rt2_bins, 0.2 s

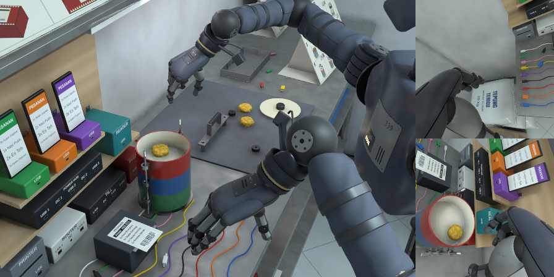R 527 -321 309, 10 -26 -96, 89 46 -3, 40, tips 15 9 124, 15 84 125, 6 43 74, -10 40 66, -22 39 59. L 475 269 375, 0 0 -100, -100 0 0, 96, tips 15 12 123, 21 -106 124, 4 -106 125, -13 -107 122, -28 -104 102. Base. Camera 574 861 973, -8 -82 -56, -100 8 2

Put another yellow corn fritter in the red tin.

0 99 122 132 142 139 150 151 128 128 128 128 128 128 128 128 128 128 128 128 128 128 128 128 128 128 128 128 128 0 128 128 128 128 128 128 128 128 128 128 128 128 128 128 128 128 128 128
